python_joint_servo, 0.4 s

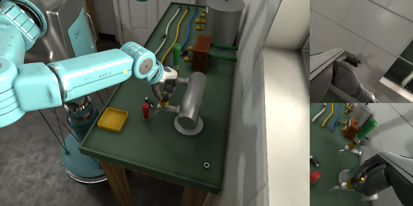R joints 123 70 -125 118 92 -40 2, 456 -264 216, 0 -1 -100, 72 69 -1, 11, tips 16 33 124, 24 59 125, 6 60 124. L joints 78 7 -29 122 30 -102 109, 486 -3 551, 36 -86 -35, -92 -38 -1, 96, tips 15 12 123, 21 -106 124, 4 -106 125. Torso joints 332. Base. Camera 453 -746 704, -4 68 -74, 100 4 -2
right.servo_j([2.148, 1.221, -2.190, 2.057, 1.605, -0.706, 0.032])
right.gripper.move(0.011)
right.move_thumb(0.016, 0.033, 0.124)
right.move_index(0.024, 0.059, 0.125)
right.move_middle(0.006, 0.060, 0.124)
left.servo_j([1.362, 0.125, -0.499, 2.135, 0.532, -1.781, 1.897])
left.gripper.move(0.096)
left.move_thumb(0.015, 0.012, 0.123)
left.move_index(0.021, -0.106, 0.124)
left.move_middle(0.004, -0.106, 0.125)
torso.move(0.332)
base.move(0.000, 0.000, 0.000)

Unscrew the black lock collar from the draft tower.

right.servo_j([1.857, 1.117, -1.856, 1.729, 2.172, -1.046, -1.030])
right.gripper.move(0.000)
right.move_thumb(0.016, 0.047, 0.119)
right.move_index(0.023, 0.052, 0.123)
right.move_middle(0.006, 0.055, 0.122)
left.servo_j([1.368, 0.119, -0.494, 2.132, 0.533, -1.787, 1.894])
torso.move(0.329)
